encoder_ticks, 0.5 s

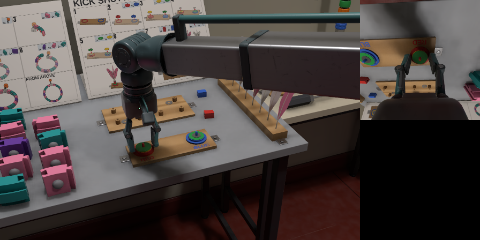R joints -35 80 179 152 0 -80 35, 690 444 35, 0 0 -100, 0 100 0, 45. Torso joints 691. Base. Camera -84 603 585, 81 -26 -53, -33 -94 -3
1652,2957,179,152,2047,1140,2442,45,691,0,0,2048

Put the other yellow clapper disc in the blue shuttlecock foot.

1693,2979,207,180,2048,1118,2401,48,691,0,0,2048
